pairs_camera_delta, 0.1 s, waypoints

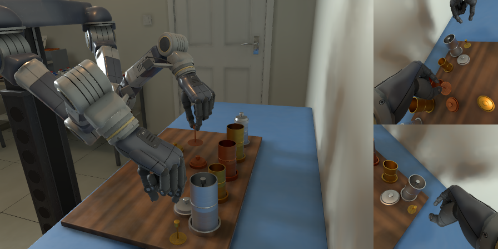R -40 130 516, 5 93 36, 98 3 -20, 13, tips 15 27 125, 15 67 126, 7 43 74, -10 40 66, -22 39 60. L 24 1 779, 4 93 36, -59 -27 76, 1, tips 15 -34 125, 16 -57 126, 7 -44 68, -10 -41 61, -21 -40 55. Base. Camera 458, -5 -93 -36

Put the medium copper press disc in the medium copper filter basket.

R: position x=+10 y=+16 z=+28 rotation rx=+0.0 ry=+10.4 rz=+4.4 grip=-1 thumb thumb_x=+0 thumb_y=+0 thumb_z=+0 index index_x=+0 index_y=-1 index_z=+0 middle middle_x=+0 middle_y=+0 middle_z=+0 ring ring_x=+0 ring_y=+0 ring_z=+0 little little_x=+0 little_y=+0 little_z=-1 | L: position x=+67 y=-15 z=-18 rotation rx=-0.2 ry=+0.7 rz=-0.2 grip=-1 thumb thumb_x=+0 thumb_y=-4 thumb_z=-1 index index_x=+0 index_y=+4 index_z=-1 middle middle_x=+0 middle_y=+0 middle_z=+2 ring ring_x=+0 ring_y=+1 ring_z=+1 little little_x=+0 little_y=+0 little_z=+0 | base forward=+0 left=+0 turn_left=+0.0
